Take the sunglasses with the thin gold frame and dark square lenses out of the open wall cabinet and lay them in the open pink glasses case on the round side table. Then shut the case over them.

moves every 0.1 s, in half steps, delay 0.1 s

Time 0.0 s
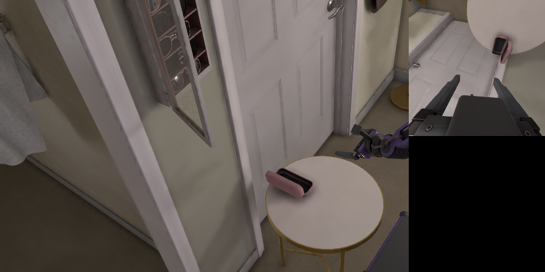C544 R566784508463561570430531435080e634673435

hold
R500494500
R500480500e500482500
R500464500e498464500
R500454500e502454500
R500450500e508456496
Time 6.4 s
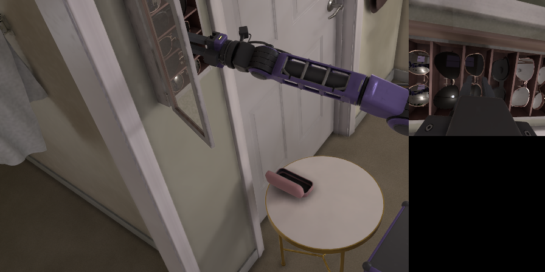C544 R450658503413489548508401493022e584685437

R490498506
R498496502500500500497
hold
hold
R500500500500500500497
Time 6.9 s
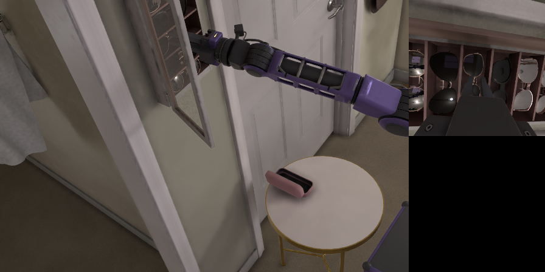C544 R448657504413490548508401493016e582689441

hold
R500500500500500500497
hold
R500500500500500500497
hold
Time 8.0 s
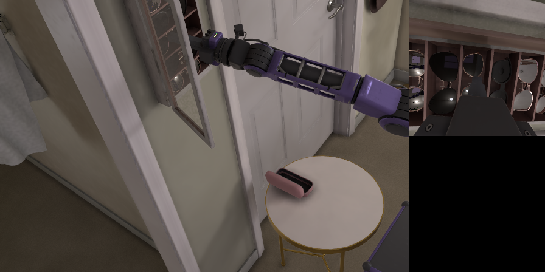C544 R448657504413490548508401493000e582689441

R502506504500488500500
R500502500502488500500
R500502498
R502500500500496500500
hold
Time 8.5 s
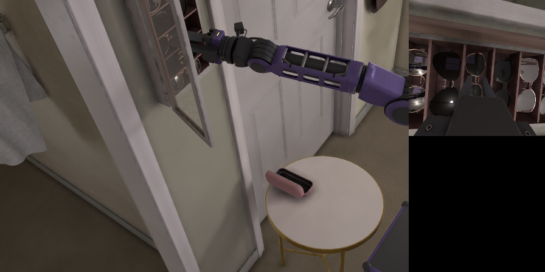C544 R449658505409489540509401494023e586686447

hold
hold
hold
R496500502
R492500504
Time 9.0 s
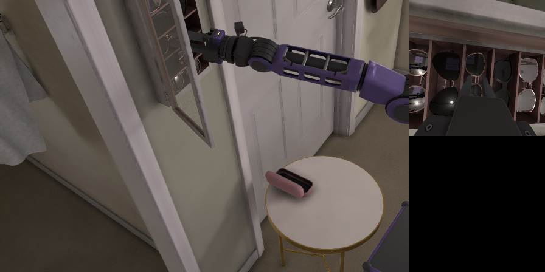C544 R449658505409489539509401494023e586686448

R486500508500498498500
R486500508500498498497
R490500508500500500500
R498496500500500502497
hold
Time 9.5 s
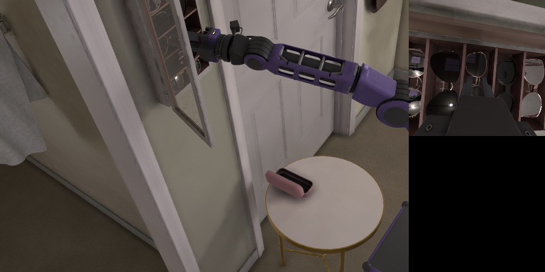C544 R446658507408490539508401494020e583692452

hold
R500498498502500500497
hold
R500500500500500500497
hold
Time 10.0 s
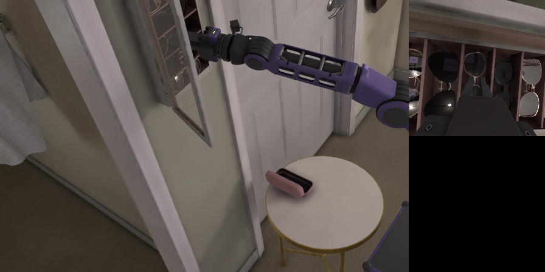C544 R446657507408489539509401493014e582692452

R500500500500500500497
hold
R500500500500500500497
hold
hold
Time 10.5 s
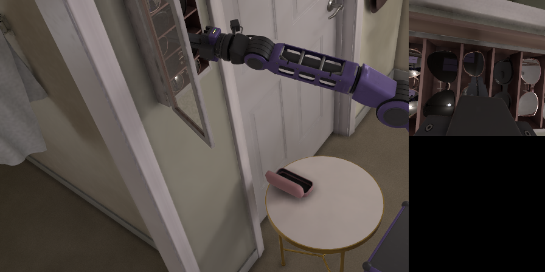C544 R446657507408489539509401494001e582692452

hold
R506500492500500498500
R519498485
R537498471
R553498464
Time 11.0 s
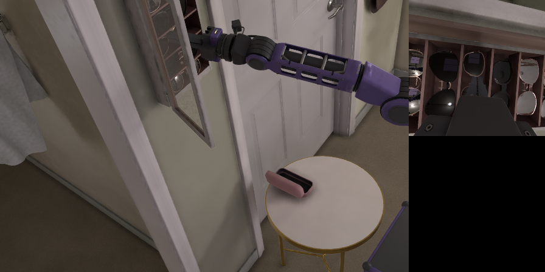C544 R448657505408490539509401494001e585688450

R565498456
R565506458498502498500
R561526472492502496500
R550548488486504494500
R538576509480506489500
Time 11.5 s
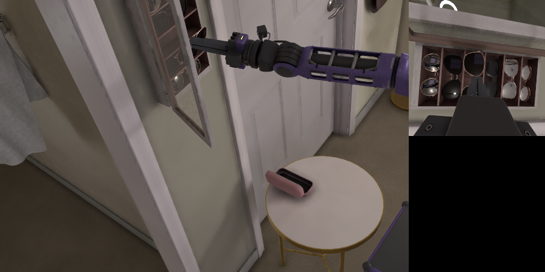C544 R464658494408491539508400495001e603669433

R527596521474506485500
R525606533472506485500
R525608531472506485500
R525608527471506483500
R527608529471506483500
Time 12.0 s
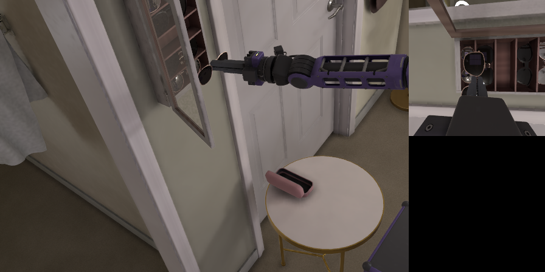C544 R473683500411511544496402518001e608666433

R529608529470508485500
R533608527470510485500
R535606523470512485500
R539604523470512487500
R541604521470514487500
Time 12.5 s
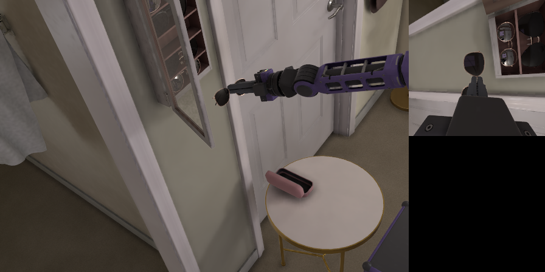C544 R481713507418536545485412545001e609666439

R545602523468516487500
R543602519468516487500
R545600521470518487500
R543594517470518489500
R545590519472520489500
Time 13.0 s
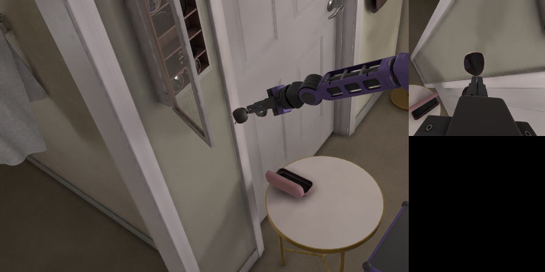C544 R493741513431558543485430570001e608668445

R545590521472522489500e480516513
R542584515472522491500e478518513
R543584519472522491500
R541580521474524491500
R539580521474526491500
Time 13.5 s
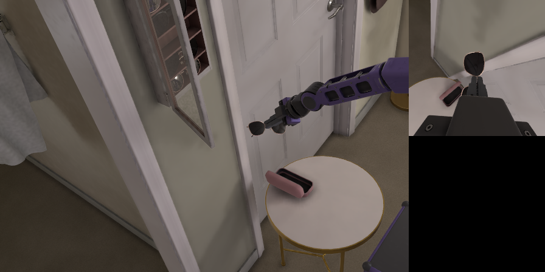C544 R506765519445574537495452588001e603673450

R539578521476526491500
R537576525476526493500
R535574523476526493500
R533572525478528493500
R531572527478530493500
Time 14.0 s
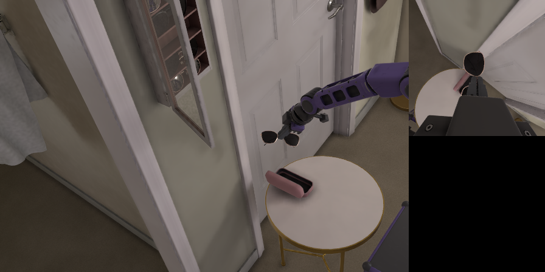C544 R516786525460586530515474595001e596680457

R529572529480530495500
R529570533482530495500
R529570535482530495500
R525572535482530497500
R523572535484530497500
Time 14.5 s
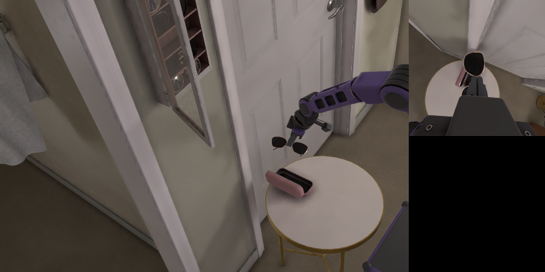C544 R524806533472593523542490590001e589693465

R521574535486530498500
R519580531488526498500e477568529
R515584522490518498500
R510588514494512498500
R504584510496508500500
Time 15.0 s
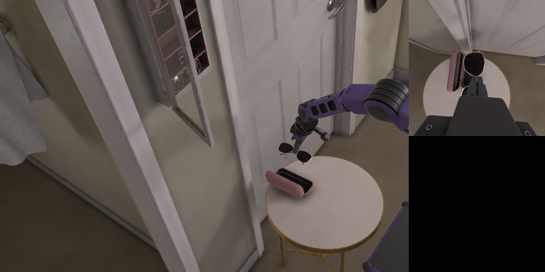C544 R530828541480597517563499578001e583711475

R502564506
R502540502
R500520498
R500510500
hold
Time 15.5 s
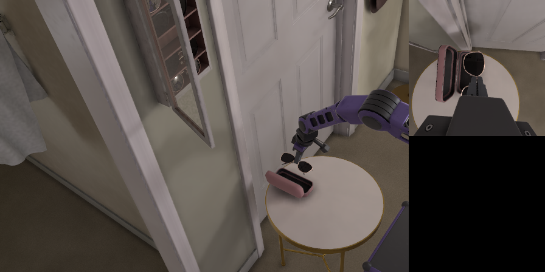C544 R531843543481597516565501576001e582722479

hold
hold
R494518496496500506500
R486538490492500510500
R482556487489500516500
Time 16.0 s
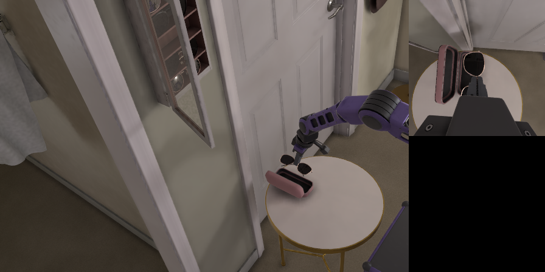C544 R530846542478597514565504576001e582723480

R481562483487500518500
R486562490490500514500
R490554494494498510500
R496542496
R500532500
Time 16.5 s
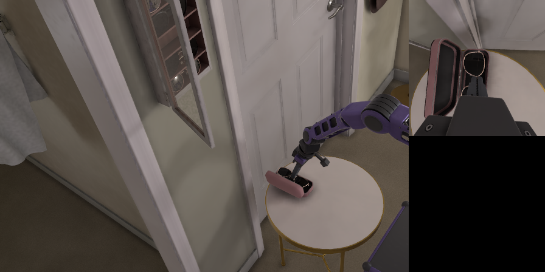C544 R526861539467594505564518575001e587736489

R498522500
R500518500500500500527
R500510500
hold
R500500500
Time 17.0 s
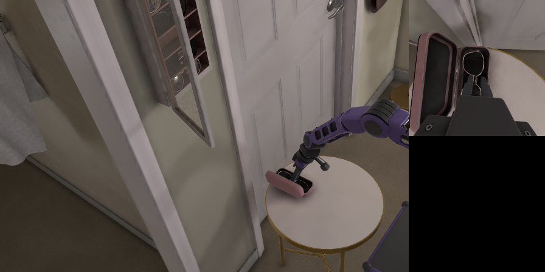C544 R526866539467594505564518575024e588742490

hold
R500500498
R500498498
R504482496
R510462494
R510436490504502506500
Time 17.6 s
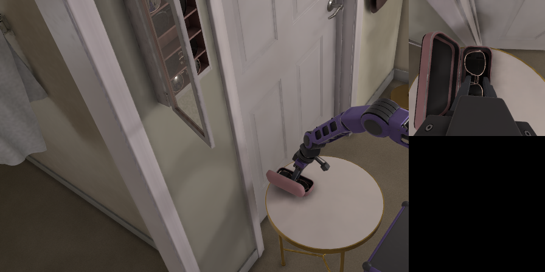C544 R526865538467594505564518575028e588740490

R509420482508504510517
R505408474510504512500
R499408466510504512500
R486434450508504512500
R470466437508502510500
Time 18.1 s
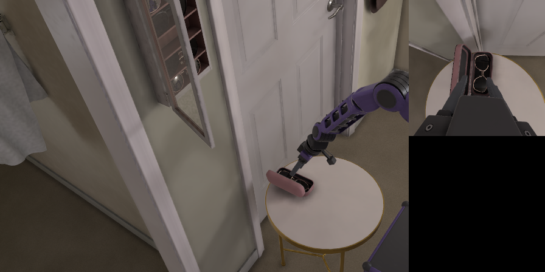C544 R528843533459590513564519574045e596715491

R470488447506502508500
R479496463
R489500482500500502500
R492500490
hold
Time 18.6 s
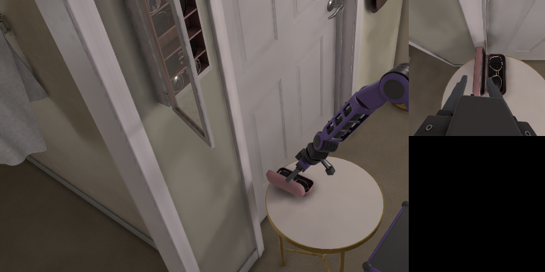C544 R522838521453587517564520574045e598710489

hold
hold
R494512502
R486526506
R478542507502498500500
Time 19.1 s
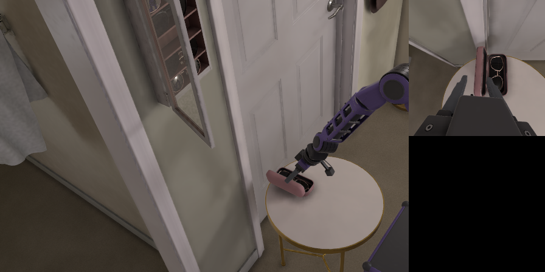C544 R521839521453587517564520574045e597711489

R472550511
R470554511500498500500
R472550509
R480540507500498502500
R486528506
